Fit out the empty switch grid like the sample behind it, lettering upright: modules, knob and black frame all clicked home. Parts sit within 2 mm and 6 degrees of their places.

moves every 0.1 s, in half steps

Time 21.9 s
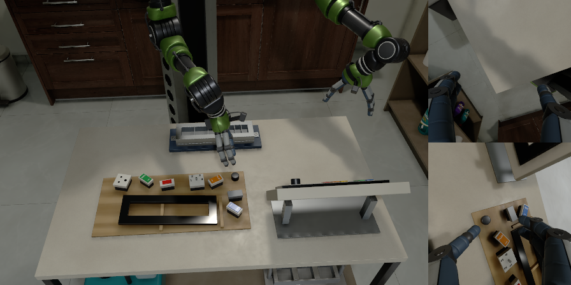C546 R512718437526582449475454415065t500458646i512540647m488540647e459662532 L612705484500600500410500544126t500575645i512426647m488426647e583626548

R505502442517596455500
R505504442518596460500
R505506439523596464500
R506510436532594469500
R506514436541590475500
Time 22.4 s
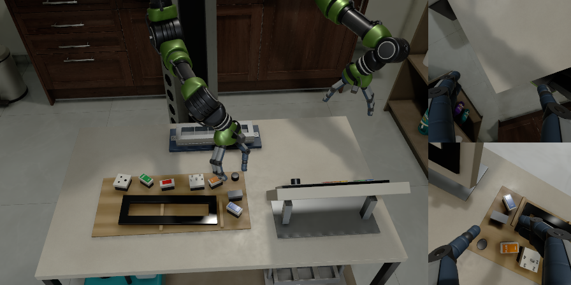C546 R513720424511586451415483451065t500458646i512540647m488540647e461660525 L612705485500600500410500544126t500575645i512426647m488426647e583626548

R506520444549578482500
R504526455552564487500
R502526472546546491500
R499522486534528495500
R499518496519514499500
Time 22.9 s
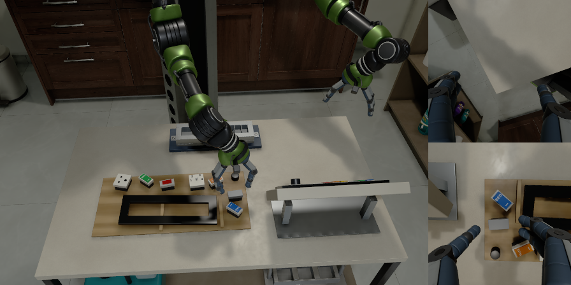C546 R514725416503597477401499485065t500458646i512540647m488540647e466652506 L612705484500600500410500544126t500575645i512426647m488426647e583626548

R498514501
R500510503
R500506503
hold
hold
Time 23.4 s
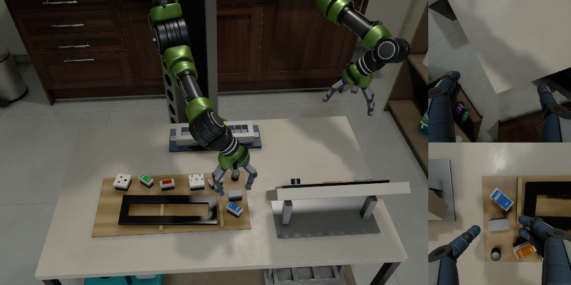C546 R514728416503598481401500487065t500458646i512540647m488540647e467650504 L612705484500600500410500544126t500575645i512426647m488426647e583626548

R500500503
hold
hold
hold
R501514504t500504500i500496500m500496500
R505530506500498500500t500505500i500495500m500495500
